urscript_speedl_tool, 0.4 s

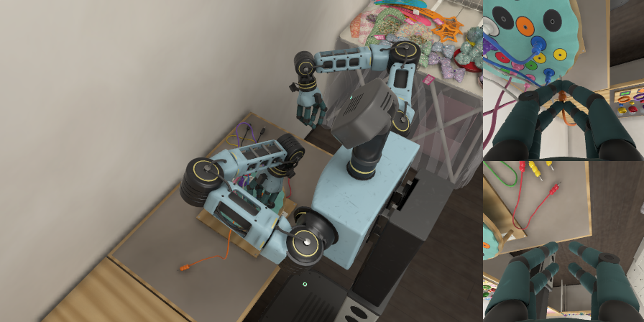R 255 1134 1056, 22 94 -27, 78 0 63, 14, tips 18 -15 131, 19 15 131, -19 15 131, -19 -15 131. L 50 1147 731, -39 89 -23, 51 0 -86, 0, tips 19 3 132, 19 -6 133, -19 -8 133, -19 7 133. Base. Camera 1360, 0 79 61, 100 0 0

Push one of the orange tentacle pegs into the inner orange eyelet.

speedl(in_tool([0.000, 0.000, 0.000, 0.00, 0.00, 0.00]), a=5) # right
rq_move(222) # right
set_thumb([0.000, 0.000, 0.000]) # right
set_index([0.000, 0.000, 0.000]) # right
set_middle([0.000, 0.000, 0.000]) # right
set_ring([0.000, 0.000, 0.000]) # right
speedl(in_tool([0.062, -0.063, -0.021, 0.36, -0.28, 0.57]), a=5) # left
rq_move(255) # left
set_thumb([0.000, 0.000, 0.000]) # left
set_index([0.000, 0.000, 0.000]) # left
set_middle([0.000, 0.000, 0.000]) # left
set_ring([0.000, 0.000, 0.000]) # left
set_base([0.000, 0.000, 0.000])
